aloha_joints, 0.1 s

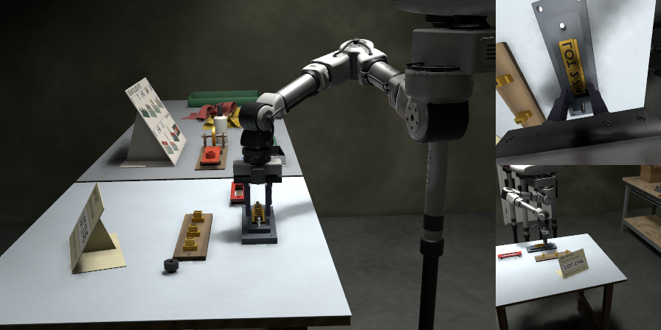R joints 97 106 -100 126 -83 72 135, 558 -227 52, 1 0 -100, -95 32 -1, 35. Torso joints 605. Base. Camera 1022 1054 506, -32 -92 -24, -94 33 -3
[1.693, 1.853, -1.751, 2.201, -1.446, 1.255, 2.364, 0.32, 0.605, 0.000, 0.000, 0.000]

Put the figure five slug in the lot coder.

[1.681, 1.869, -1.716, 2.156, -1.399, 1.281, 2.333, 0.32, 0.605, 0.000, 0.000, 0.000]
